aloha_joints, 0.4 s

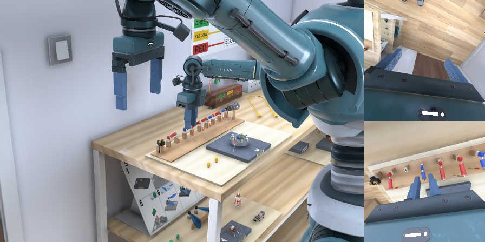R joints 49 36 -49 70 -124 90 30, 540 -299 79, 0 0 -100, -14 -99 0, 22. L joints -29 126 41 119 121 -81 47, 370 265 372, 0 0 -100, 0 100 0, 110. Torso joints 480. Base. Camera -93 944 647, 44 -82 -37, -87 -49 3
[-0.497, 2.201, 0.710, 2.071, 2.105, -1.410, 0.826, 1.00, 0.859, 0.623, -0.860, 1.219, -2.171, 1.579, 0.524, 0.20, 0.480, 0.000, 0.000, 0.000]

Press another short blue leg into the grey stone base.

[-0.498, 2.202, 0.710, 2.071, 2.105, -1.409, 0.826, 1.00, 0.849, 0.613, -0.867, 1.195, -2.179, 1.551, 0.517, 0.20, 0.480, 0.000, 0.000, 0.000]
